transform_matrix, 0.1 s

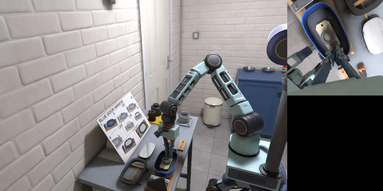R 392 145 868, -1 1 -100, 98 -19 -1, 7. Base. Camera 107 967 1601, 42 -82 -40, -90 -43 -6
matrix: 0.189 0.982 -0.009 0.392 0.982 -0.189 0.007 0.145 0.006 -0.010 -1.000 0.868; gripper: 0.007
base: 0.000 0.000 0.000

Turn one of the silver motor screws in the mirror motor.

matrix: 0.598 0.802 -0.007 0.388 0.802 -0.598 0.002 0.146 -0.003 -0.007 -1.000 0.868
